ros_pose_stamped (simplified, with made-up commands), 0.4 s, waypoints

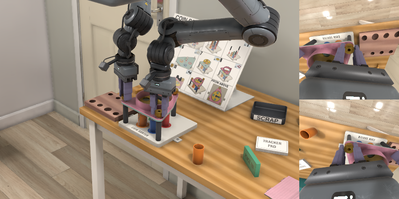R 137 -82 113, 0 0 -100, -37 93 0, 28. L 139 87 113, 0 0 -100, 31 95 0, 28. Base. Camera -777 -927 770, 64 63 -44, 70 -71 2
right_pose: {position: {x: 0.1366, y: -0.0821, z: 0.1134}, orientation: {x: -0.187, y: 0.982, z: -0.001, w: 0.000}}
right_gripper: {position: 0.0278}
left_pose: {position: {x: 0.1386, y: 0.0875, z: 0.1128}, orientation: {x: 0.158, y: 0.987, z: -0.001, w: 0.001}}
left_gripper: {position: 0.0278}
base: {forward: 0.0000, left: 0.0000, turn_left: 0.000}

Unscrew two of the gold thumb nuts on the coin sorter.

right_pose: {position: {x: 0.1367, y: -0.0822, z: 0.1134}, orientation: {x: -0.535, y: 0.845, z: 0.000, w: 0.000}}
right_gripper: {position: 0.0000}
left_pose: {position: {x: 0.1386, y: 0.0875, z: 0.1133}, orientation: {x: -0.214, y: 0.977, z: -0.001, w: 0.001}}
left_gripper: {position: 0.0000}
base: {forward: 0.0000, left: 0.0001, turn_left: 0.000}
